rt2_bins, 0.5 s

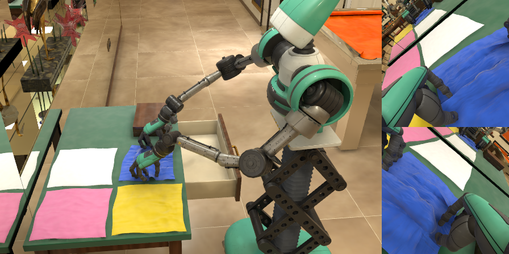R 564 -179 815, 0 7 -100, 100 9 1, 29, tips 15 20 124, 20 46 123, 4 81 125, -12 57 121, -28 57 110. L 590 8 815, 1 -7 -100, -100 9 -2, 44, tips 15 -8 124, 21 -48 125, 4 -87 125, -13 -49 122, -28 -53 110. Base. Camera 530 1249 1806, -8 -84 -53, -100 9 0

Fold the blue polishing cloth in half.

0 128 128 128 128 128 128 255 128 134 126 128 126 127 128 124 127 128 124 128 128 123 128 128 128 128 128 128 128 255 131 94 118 126 143 120 128 142 126 128 123 128 128 123 128 128 128 128
